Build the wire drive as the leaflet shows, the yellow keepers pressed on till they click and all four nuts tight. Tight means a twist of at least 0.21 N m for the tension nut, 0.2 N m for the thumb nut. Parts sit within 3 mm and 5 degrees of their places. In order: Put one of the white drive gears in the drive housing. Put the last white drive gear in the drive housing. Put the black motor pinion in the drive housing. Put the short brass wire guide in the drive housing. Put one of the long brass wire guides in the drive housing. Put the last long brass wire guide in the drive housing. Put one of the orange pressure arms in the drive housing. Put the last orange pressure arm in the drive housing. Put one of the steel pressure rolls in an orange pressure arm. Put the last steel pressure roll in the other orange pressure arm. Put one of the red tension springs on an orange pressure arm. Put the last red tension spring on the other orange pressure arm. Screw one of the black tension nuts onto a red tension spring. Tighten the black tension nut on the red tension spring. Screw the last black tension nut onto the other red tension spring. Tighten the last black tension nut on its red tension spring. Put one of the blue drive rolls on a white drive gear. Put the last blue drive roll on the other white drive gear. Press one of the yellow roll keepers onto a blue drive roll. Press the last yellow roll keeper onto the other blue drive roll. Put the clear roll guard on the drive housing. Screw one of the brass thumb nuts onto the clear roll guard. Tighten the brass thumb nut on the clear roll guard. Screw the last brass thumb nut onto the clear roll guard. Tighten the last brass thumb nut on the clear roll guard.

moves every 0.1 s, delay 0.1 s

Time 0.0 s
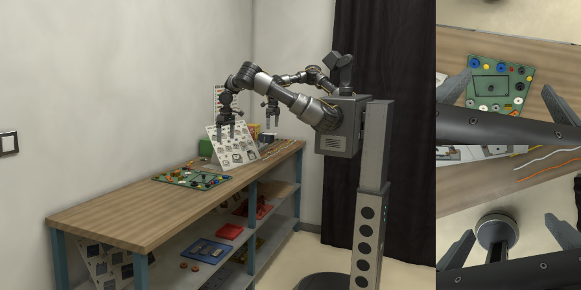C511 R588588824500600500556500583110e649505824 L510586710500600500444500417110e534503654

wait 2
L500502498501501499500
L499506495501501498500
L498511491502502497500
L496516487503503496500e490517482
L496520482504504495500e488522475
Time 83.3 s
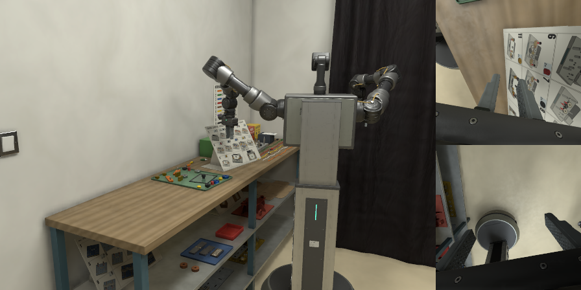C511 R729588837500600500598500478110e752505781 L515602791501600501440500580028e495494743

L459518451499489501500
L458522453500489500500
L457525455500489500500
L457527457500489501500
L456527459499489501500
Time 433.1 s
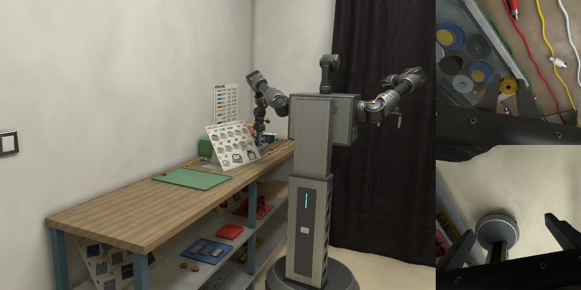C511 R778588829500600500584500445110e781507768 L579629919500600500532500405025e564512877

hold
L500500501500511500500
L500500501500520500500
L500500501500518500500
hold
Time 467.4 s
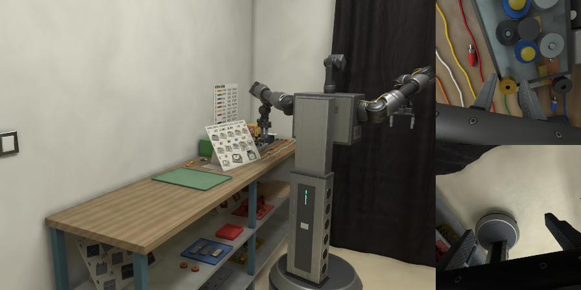C511 R795588821500600500576500435110e790507760 L593628949500600499424501565036e571533896

L500499501500437500500
L500499501500449500465
L500500500500473500500
hold
hold
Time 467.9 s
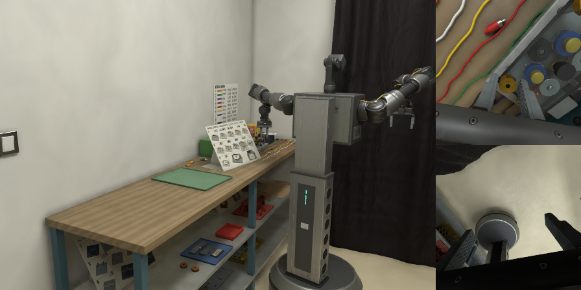C511 R795588821500600500576500435110e790507760 L593628949500600500400500493025e570535896

hold
L499500499500500500500
L499500499500513500500
L500500499500536500500
L499500499500555500500
L499500499500563500500
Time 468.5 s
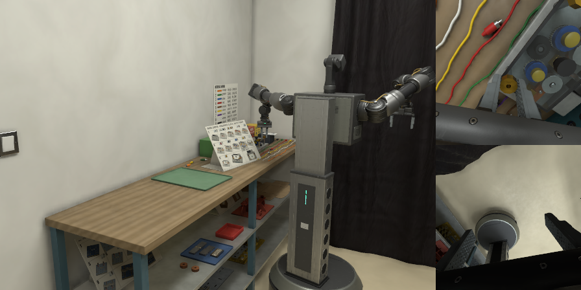C511 R795588821500600500576500435110e790507760 L593628949500600500403500523025e571534897

L499500499500564500500
L498500499500565500500
L498500499500564500500
L498500499500564500500
L497500499500564500500
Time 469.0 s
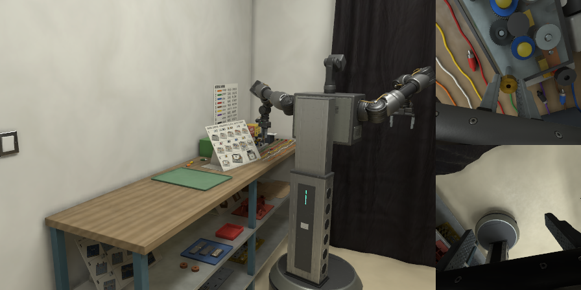C511 R795588821500600500576500435110e790507760 L593628949500600499474501597025e574529897

L497500500500564500500
L497500500500563500500
L497500500501564500500
L497500501501564500500
L497500501501564500500
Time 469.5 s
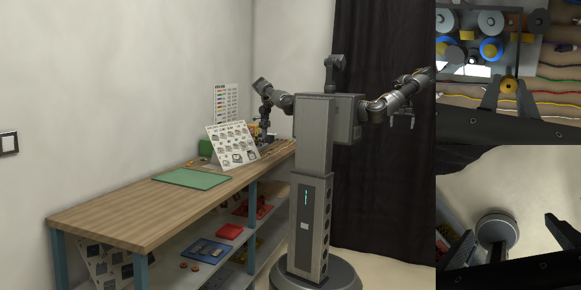C511 R795588821500600500576500435110e790507760 L593628949500600499574500567025e579523897

L497500501501565500500
L497500502501563500500
L497500502501563500500
L497500502501564500500
L498500502501564500500
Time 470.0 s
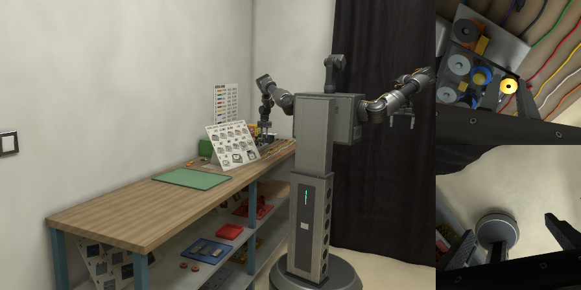C511 R795588820500600500576500435110e790507760 L593628949500600499594500465025e586517898

L498500502500564500500
L499500502500564500500
L499500502500564500500
L499500502500563500500
L499500502500564500500e511498501
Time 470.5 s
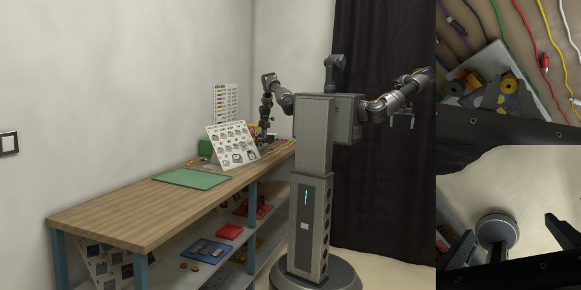C511 R795588821500600500576500435110e790507760 L592628949500600499512499401025e595514899

L500500501500551500500e501500500
L500500501500528500500
hold
hold
hold
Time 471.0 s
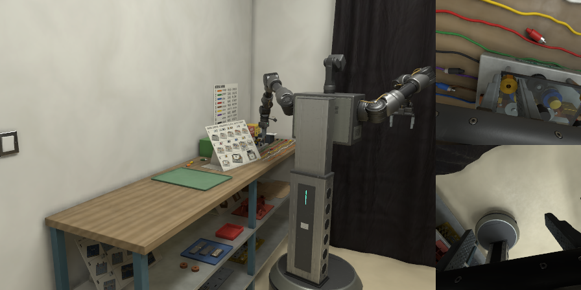C511 R795588821500600500576500435110e790507760 L592628949500600499456499410025e596514899

L500500501500500500511
hold
hold
hold
hold
hold
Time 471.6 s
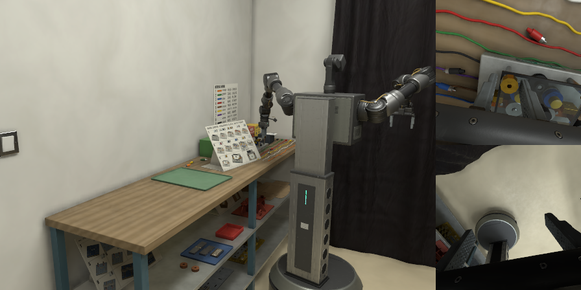C511 R795588821500600500576500435110e790507760 L592628949500600499456499410036e596514899

L500500499500487500500
L499500499500463500500
L499500500500444500500
L499500500500437500500
L499500500500437500500
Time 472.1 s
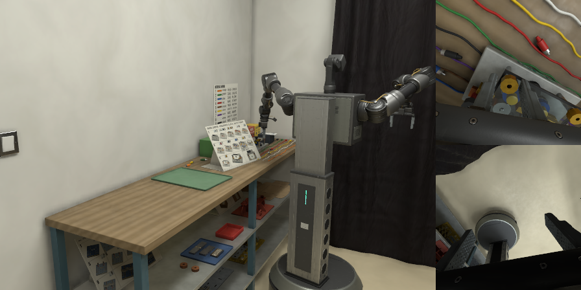C511 R795588821500600500576500435110e790507760 L592628949500600499508499400036e590516898

L500500499500437501500
L500499499500437501500
L500499499500436501500
L500500499500437500500
L500500499500436500500
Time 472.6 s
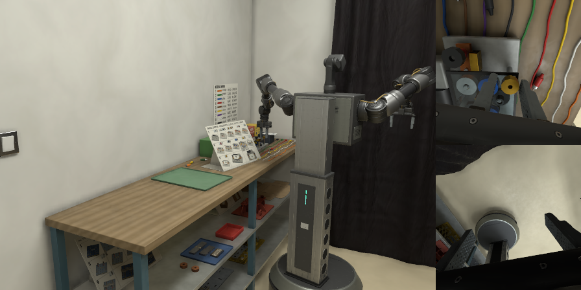C511 R795588821500600500576500435110e790507760 L592628949500600499592500461036e581520897

L500500500500437500500
L500500500500436501500
L500500499500437501500
L501500499500437500500
L501500500500437500500
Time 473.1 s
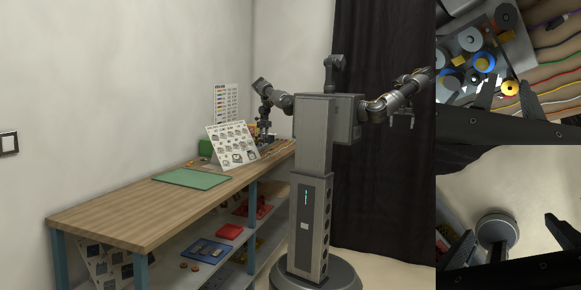C511 R795588821500600500576500435110e790507760 L592628949500600500578500563036e575526897

L500500500500436500500
L500500500500437500500
L501500500500436500500
L501500499499437500500
L500500500499437500500
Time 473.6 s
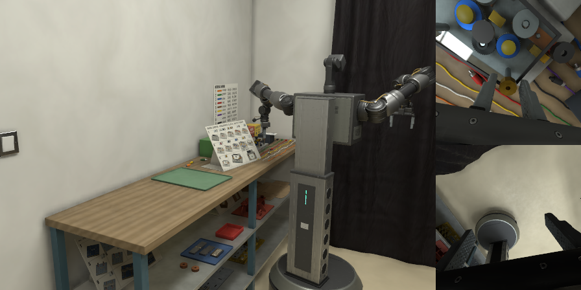C511 R795588821500600500576500435110e790507760 L592628949500600500480500598036e572531896

L500500500500436500500
L500500500500436500500
L501500500500436500500
L500500500499437500500e502500501
L500500501500449500465
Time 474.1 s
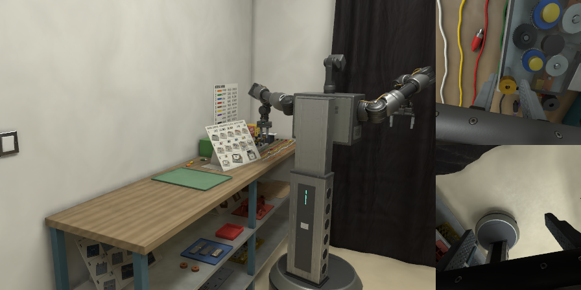C511 R795588821500600500576500435110e790507760 L593628949500600500404500528036e571535896

L500499501500472500500
hold
hold
hold
hold
L500499499500512500500
